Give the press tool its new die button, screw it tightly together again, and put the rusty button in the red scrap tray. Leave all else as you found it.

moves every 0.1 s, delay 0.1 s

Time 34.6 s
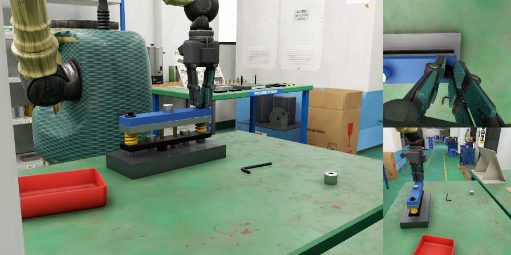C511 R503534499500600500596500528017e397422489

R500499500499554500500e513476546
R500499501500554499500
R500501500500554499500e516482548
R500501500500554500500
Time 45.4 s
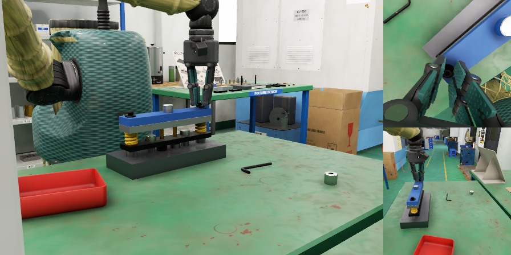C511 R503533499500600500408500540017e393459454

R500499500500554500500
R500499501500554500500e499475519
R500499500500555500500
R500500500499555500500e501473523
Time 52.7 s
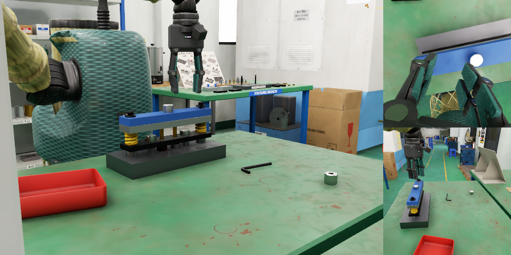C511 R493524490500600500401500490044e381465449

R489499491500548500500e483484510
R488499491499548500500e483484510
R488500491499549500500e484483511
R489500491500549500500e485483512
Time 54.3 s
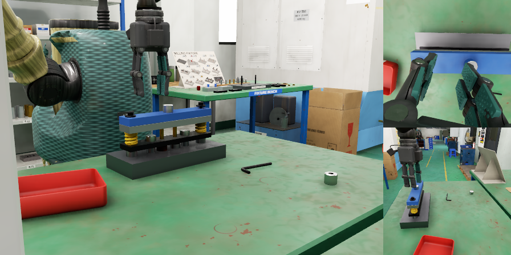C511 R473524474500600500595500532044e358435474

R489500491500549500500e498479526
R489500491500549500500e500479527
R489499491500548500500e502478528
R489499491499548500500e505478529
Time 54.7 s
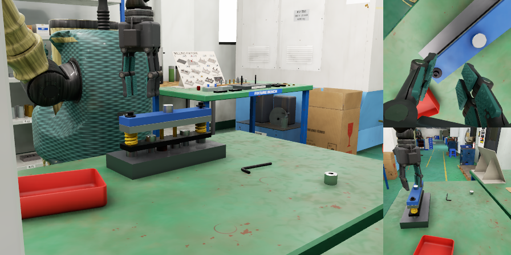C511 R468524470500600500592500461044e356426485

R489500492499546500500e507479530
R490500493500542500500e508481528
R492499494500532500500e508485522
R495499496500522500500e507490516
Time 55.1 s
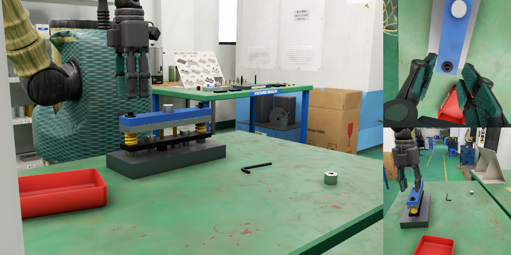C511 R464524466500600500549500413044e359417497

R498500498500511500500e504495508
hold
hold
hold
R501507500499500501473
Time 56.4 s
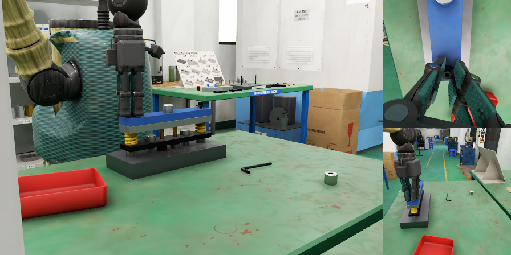C511 R463535465500600500536500407017e365416498

R500500500500500500483
hold
hold
hold
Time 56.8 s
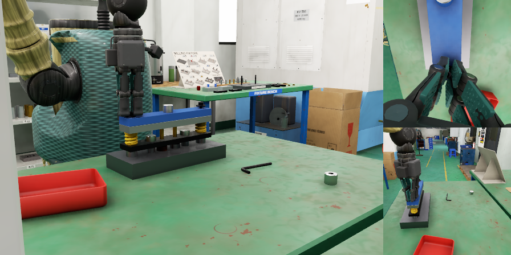C511 R463535465500600500536500407007e365416498

hold
hold
R500500501500477500500e488511484
R500500501500455500500e478523468
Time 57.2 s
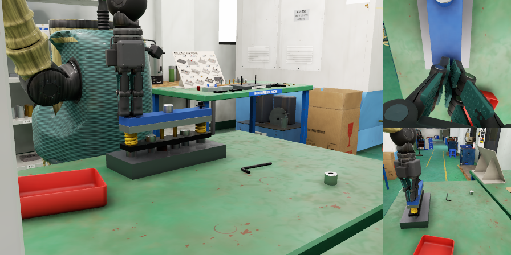C511 R463535465500600500539500408005e365416498

R500500501501445500500e474530462
R500500500501444500500e477532463
R500500501500444500500e480532466
R500500500500444500500e482532468
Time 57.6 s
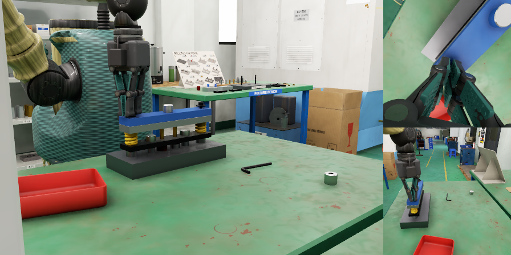C511 R463535465500600499593500464004e356427484

R500500500501445500500e485532471
R501500500501445501500e488530474
R501500501501445501500
R501500501501445500500e491528477
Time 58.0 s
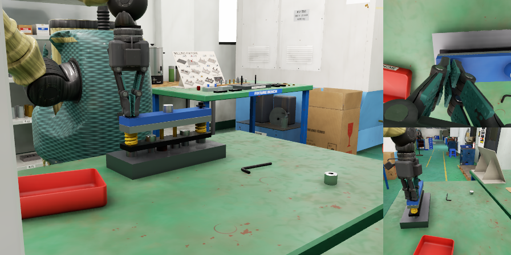C511 R463535465499600499590501544004e349439472

R500500501500444500500
R500500501501444500500e493526481
R500500500501445500500
R500500500501445500500e496524484
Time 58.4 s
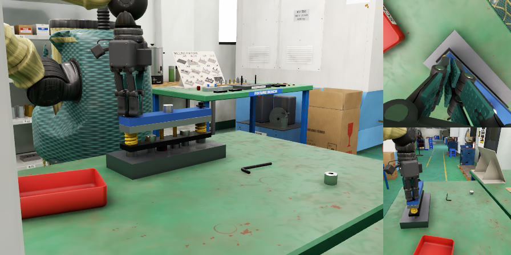C511 R463534465500600500529501596004e346450464

R500500500500445500500
R500500500500445500500e498522486
R500500500500445501500
R500500500500445501500e499519488
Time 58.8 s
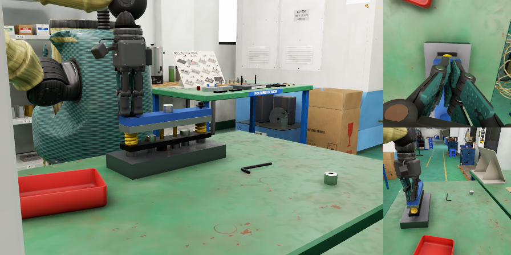C511 R463534465500600500449500586004e344460458

R500500500500446500500
R500500500500448500500e499517491
R500500500500448501500
R501500500500448501500e501515492
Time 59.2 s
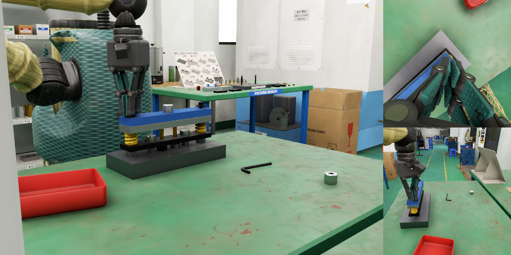C511 R463534465500600500403500524004e344467453

R501500500500448500500
R500500500501447500500e500516492
R500500500501447500500
R500500500500448500500e501515493
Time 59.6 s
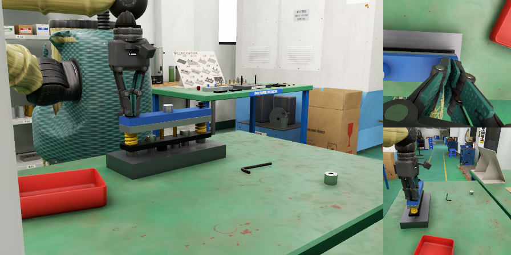C511 R463534465500600500414500448004e344473450

R500500500500462500500
R501500500500482500500
hold
hold
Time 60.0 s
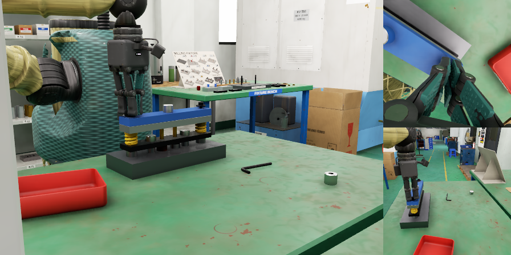C511 R463534465500600500446500416004e344478448

R500500500500502500511
R500499500500507500500
R500499500500524500500
R501500501500542500500e501490505
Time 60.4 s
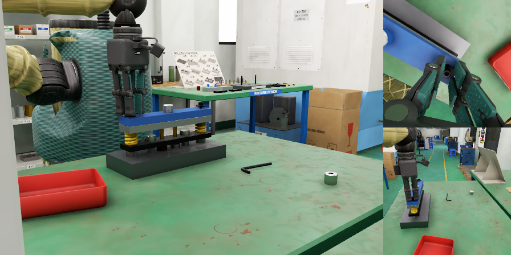C511 R463534465500600500439500421017e344477448

R501499501500550500500
R500499501500552500500e500486507
R500499500499552500500
R500499501500552500500e500486507
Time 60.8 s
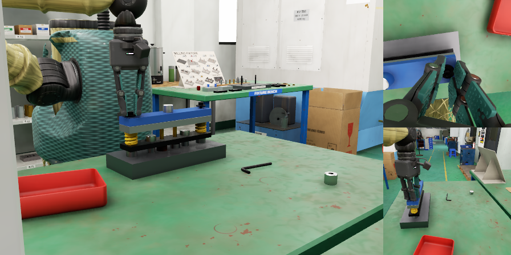C511 R463534465500600500401500483017e344472451

R500499501500553500500
R500500500500554500500e501485508
R500500500499554500500
R501499501499555500500e501483510
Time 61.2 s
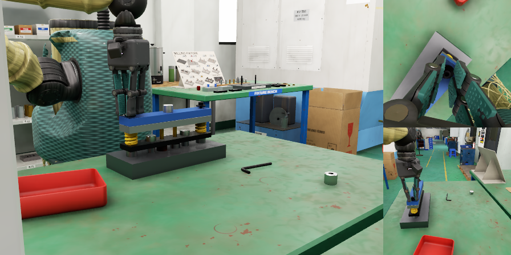C511 R463534465500600500419500559017e344465454

R500499501500555500500
R500500500500555499500e502483511
R500499500500554500500
R501499501500554500500e504479514
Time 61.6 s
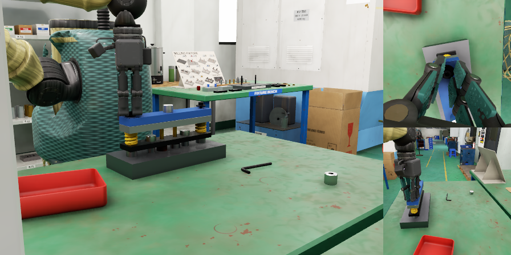C511 R463534465500600500488500599017e344458459

R501499501499555500500
R500500501499555500500e505477516
R500499500500554500500
R500500500500554499500e506477518
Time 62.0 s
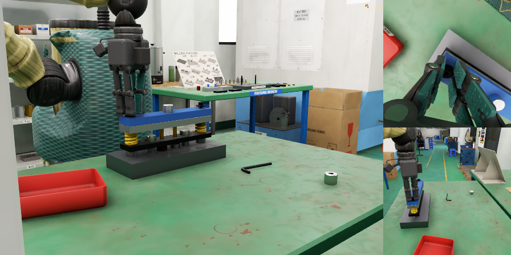C511 R463534465500600500564501577017e346448466

R500499500499555500500
R500499501500555500500e510474522
R501499501500554499500
R500500500500554499500e513473526
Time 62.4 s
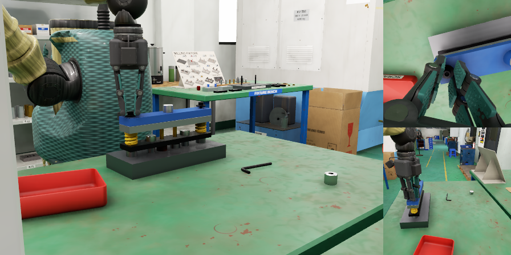C511 R463534465500600500600500506017e350437474

R500500500500555500500e516472528
R501500501500555500500e519472531
R501500501499554500500e521471534
R500500500499554500500
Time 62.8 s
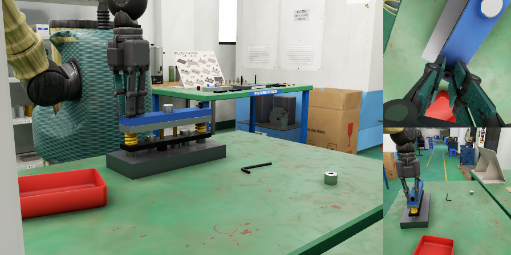C511 R463534465500600500572500431017e357425486

R499500500500538500500e518480526
R500500500500515500483
R500501500500487500500e492508490
R500500500500462500500
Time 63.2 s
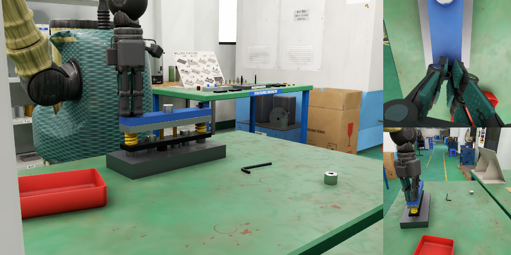C511 R463534465499600500538500408007e364417497

R500500501500448500500e476528465
R500500501500444500500
R500500501501444500500e480532465
R500500501501445500500e482533466
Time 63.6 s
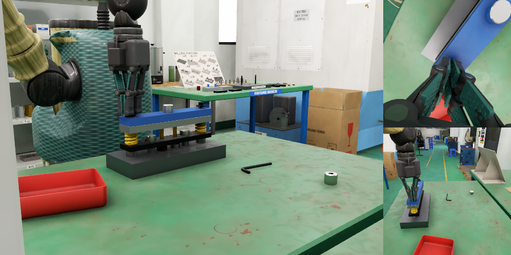C511 R463534465500600499591500458004e356426485

R500501501501445500500e484532469
R500501501500445500500
R500501501500444500500e489530475
R500501501501444500500
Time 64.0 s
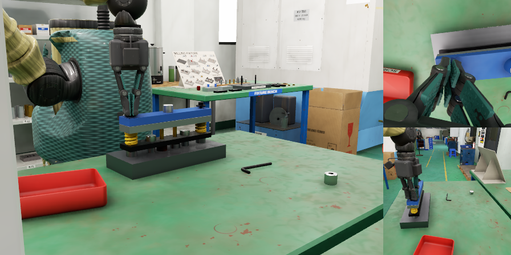C511 R463534465500600499593501538003e349439473

R500501500501445501500e493528479
R500501501500445501500
R500501501500445500500e495525482
R500500501501445500500
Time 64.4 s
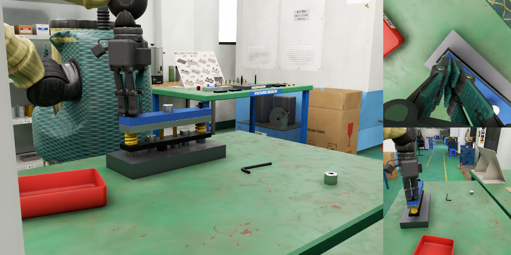C511 R463534465500600499535501594003e346450464

R500500500501444501500e497523485
R500500501500444501500
R500500501500445500500e498521487
R500500501500445500500
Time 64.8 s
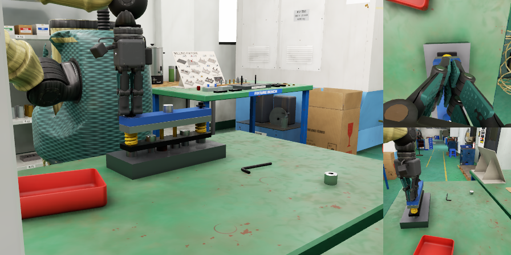C511 R463534465500600499455500589003e344459458

R500500500501446500500e499519489
R500500500501447501500
R500500500500448500500e500518491
R500500501500448500500
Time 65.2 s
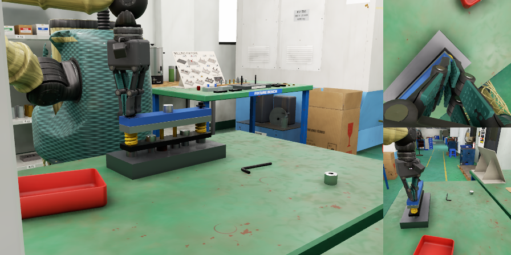C511 R463534465499600500404500529003e344467453

R500500500500448500500e500516492
R500500500500447500500
R500500500500447501500e501514493
R500500500500448501500
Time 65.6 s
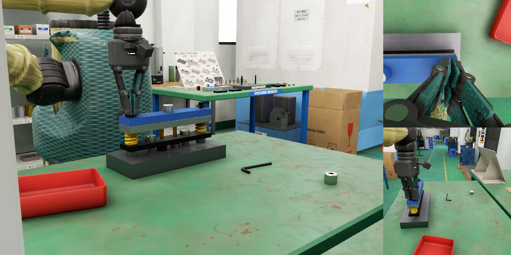C511 R463534465500600499412500453003e344473450

R500500500501456501500
R500500500501476500500e501509496
R500500500500493500500
R500500500500499500500
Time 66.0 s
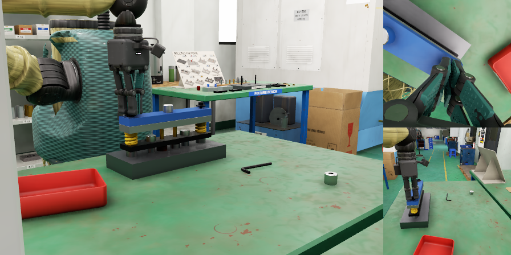C511 R463534465500600500445500416003e344478448

hold
hold
R500500500500502500511
R500500500500507500500
R500500500500524500500
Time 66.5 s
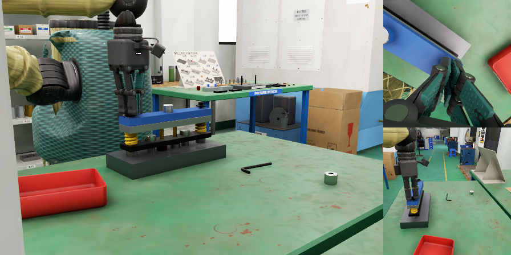C511 R463534465500600500445500417005e344478448

R501500501500541500500
R501498501500550500500e500487506
R501498501499552500500
R500499500499552500500e500487507
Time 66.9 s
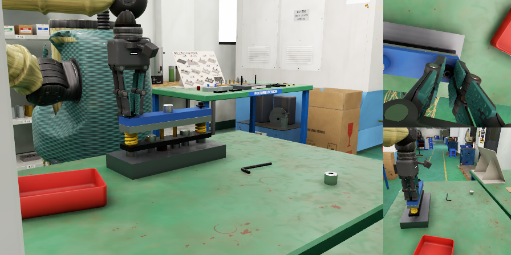C511 R463534465500600500410500456017e344474450

R500499501500552500500
R500499501500553499500e499486508
R500500500499554500500
R500500500500554500500e501483509
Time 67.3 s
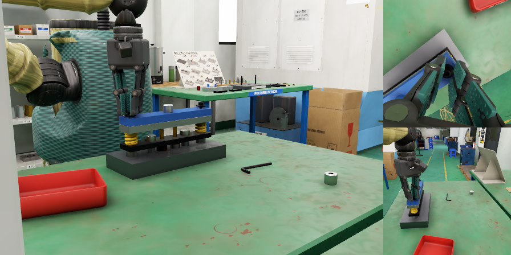C511 R463533465500600500405500532017e344468453

R501499501500555500500
R500500501500555500500e501483510
R500500500499554500500
R500500500499554500500e502482512
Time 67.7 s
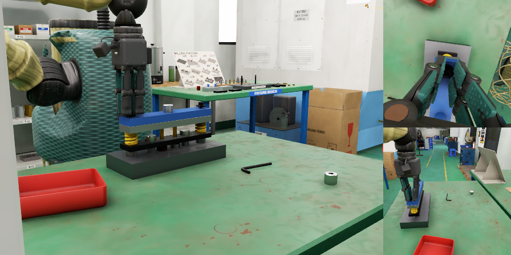C511 R463534465500600500459500591017e344460457

R501499501500555499500
R500499501500555499500e503480514
R500499500500555500500
R501500500500554500500e506477517
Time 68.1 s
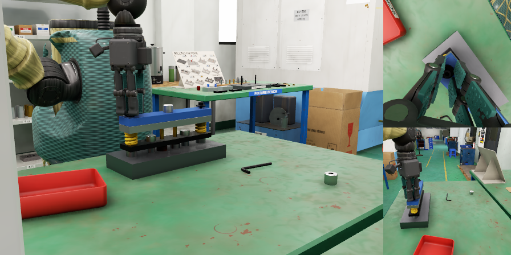C511 R463534465500600500538500593017e345451463

R501499501500554500500e507477518
R500499501499555500500e508475520
R500499500499555500500
R500500501500554500500e511472524
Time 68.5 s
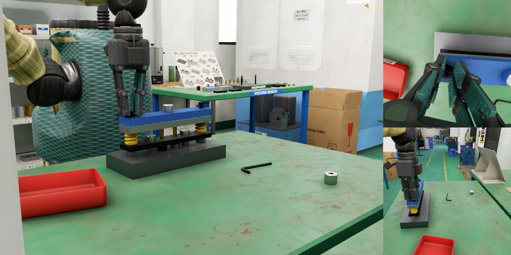C511 R463534465500600500593500536017e348441471

R500499500500554499500e512473525
R500500500500555499500e514472528
R500500501500555500500e518471531
R500500501500554500500e521471533
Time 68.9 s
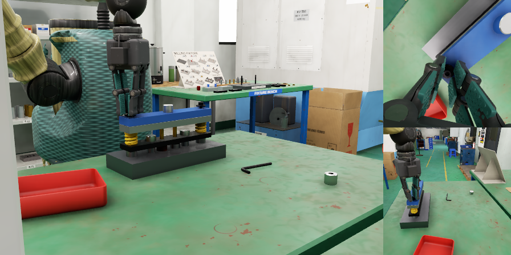C511 R463534465500600500590500456017e354429482

R500500500499553500500e523472535
R500500500499538500500
R500500500500516500483
R500500500500487500500e493507490
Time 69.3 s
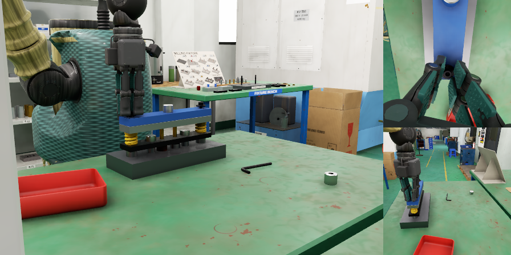C511 R463534465500600500538500408017e363418496

R500500500500462500500
R500500501500448500500e477528465
R500500501500444501500e478532463
R500501501500444501500
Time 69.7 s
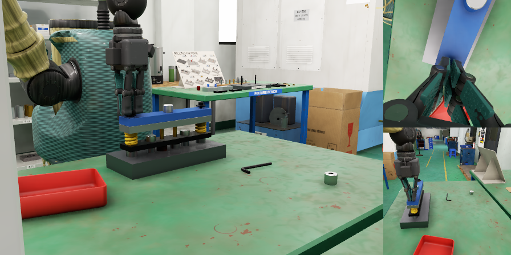C511 R463534465500600500573500432004e357424487

R500501501501444500500e483532469
R500501501501444500500e484533470
R500501501501445500500e487531473
R500501501501445500500
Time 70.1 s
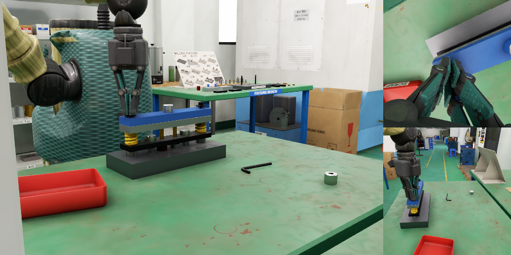C511 R463534465500600499600500508003e350437474

R500501501501444501500e492528477
R500501501500444501500
R500501501501444500500e494526481
R500501501501445500500e494526482
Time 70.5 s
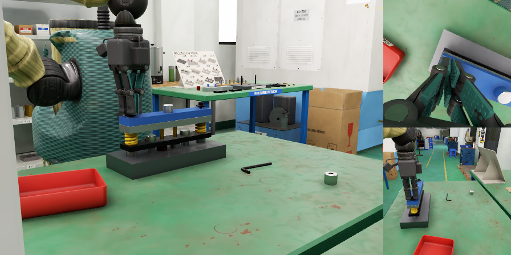C511 R463534465499600499562501579003e346448466

R500501501501445500500
R500501501500444500500e497523485
R500500501500444500500
R500500501501444501500e499521487
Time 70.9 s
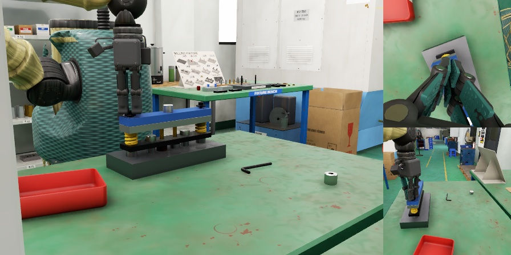C511 R463534465500600499485501599003e344457459

R500500501500444501500
R500500501500446500500e499520489
R500500501500447500500
R500500500501447501500
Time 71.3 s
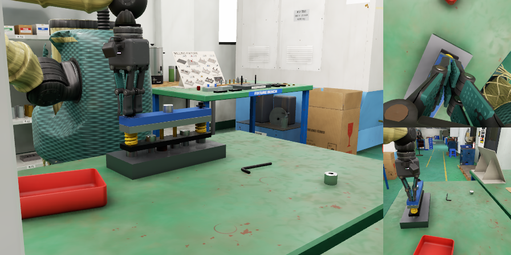C511 R463534465500600499417500556003e344466454

R500500500501447501500e501516491
R500500500500448500500
R500500500500448500500e500516492
R500500500500448500500
